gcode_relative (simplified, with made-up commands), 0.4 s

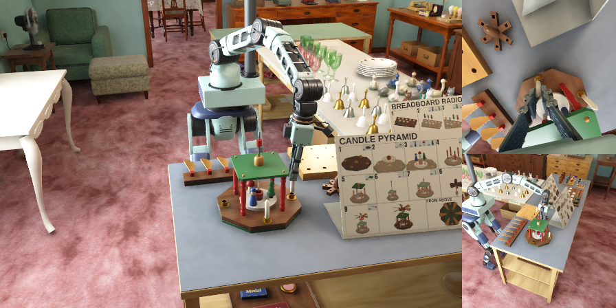R 678 112 117, -3 -10 -99, 98 -18 -1, 12. Base. Camera 1824 -276 794, -88 14 -45, 17 99 -2

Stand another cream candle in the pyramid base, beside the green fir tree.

G91 G1 X1.3 Y-2.1 Z-4.2 A-0.3 B-0.4 C0.0 S6.4
